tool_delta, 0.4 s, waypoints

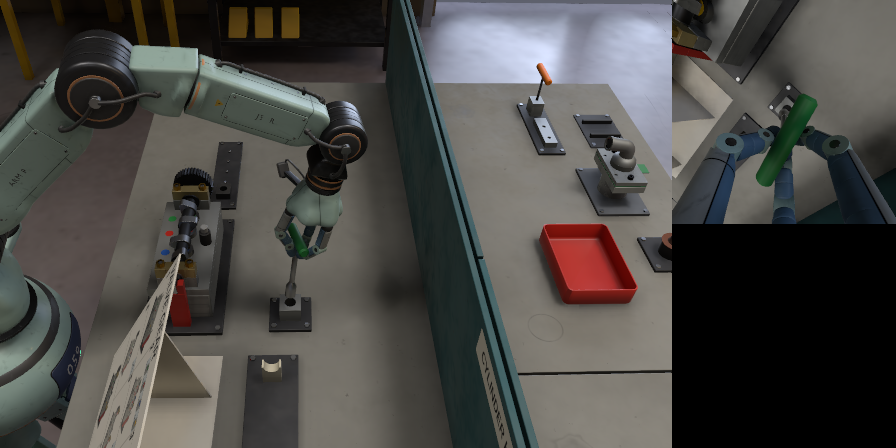R -41 812 806, -26 97 -5, 94 26 22, 1, tips 0 -11 146, 7 7 146, -4 2 145. Base. Camera 977, 2 68 73, 100 -3 0

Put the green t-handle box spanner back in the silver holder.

R497510523503505498499t501513493i493485492m503500499 B500500500
